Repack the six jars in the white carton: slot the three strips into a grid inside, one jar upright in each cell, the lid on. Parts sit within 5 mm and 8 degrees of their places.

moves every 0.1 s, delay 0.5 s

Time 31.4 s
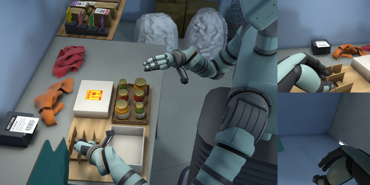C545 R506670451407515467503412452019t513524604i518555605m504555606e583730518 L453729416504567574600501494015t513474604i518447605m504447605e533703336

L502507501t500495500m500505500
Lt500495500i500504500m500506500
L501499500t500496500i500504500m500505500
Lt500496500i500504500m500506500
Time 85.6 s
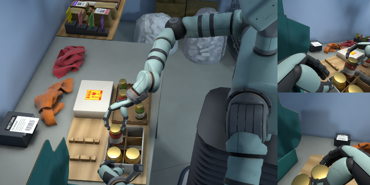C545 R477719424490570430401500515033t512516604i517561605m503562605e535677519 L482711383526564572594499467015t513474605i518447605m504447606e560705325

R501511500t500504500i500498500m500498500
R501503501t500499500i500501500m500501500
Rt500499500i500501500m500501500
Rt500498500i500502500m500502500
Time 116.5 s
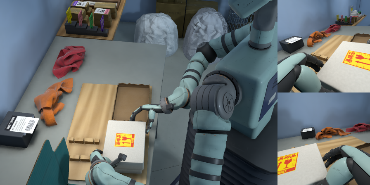C545 R498735441451562438422500562061t513498605i518576605m503567605e570708520 L472735402537582545578500437053t512493604i518424605m503432605e542708346

R504471504e506507497 L503472495t500511500i500490499m500486500
R507470510t500499500 L506470489i500495499
R511473517t500502501 L508472482i500500501
R515472522e506497519 L511471476i500503501
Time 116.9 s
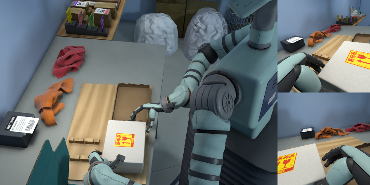C545 R499735442452562438422500562065t513496605i518578605m503569605e572710521 L470734401537581545578500437056t512495604i518422605m503430605e541707345

R517469526e507495521 L513469473
R517469526e508495520 L513469472
R516471524e507494518 L512471473
R512478518 L509478479
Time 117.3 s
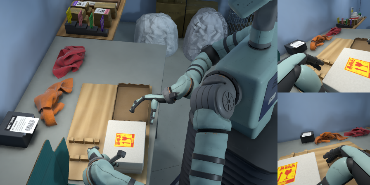C545 R501723446452562438422500562081t513491604i518586605m503585605e575712521 L472723397536582545578500437080t512506604i518412604m503415605e541701341

R508485512 L506486487
R504492506 L503493494
R502497502 L502497498
L501498500
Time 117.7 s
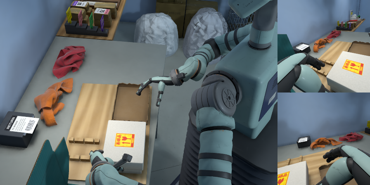C545 R508711457452562438422500562080t513493604i518586605m503585605e578711531 L477710386536582545578500437079t512507604i518417606m503415605e547692335

hold
hold
hold
hold
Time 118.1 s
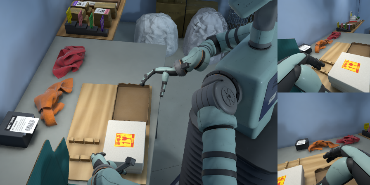C545 R510705462452562438422500562080t513493604i518586605m503585605e580710535 L479705380536582545578500437079t512507604i518417606m503415605e550687333

hold
hold
hold
hold
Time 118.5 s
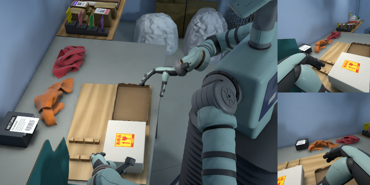C545 R510705462452562438422500562080t513493604i518586605m503585605e580710535 L479705380536581545578500437079t512507604i518417606m503415605e550686333

hold
hold
hold
hold
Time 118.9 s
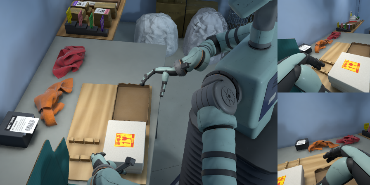C545 R510706462452562438422500562080t513493604i518586605m503585605e580710535 L479705380537581545578500437079t512507604i518417606m503415605e550686333

done
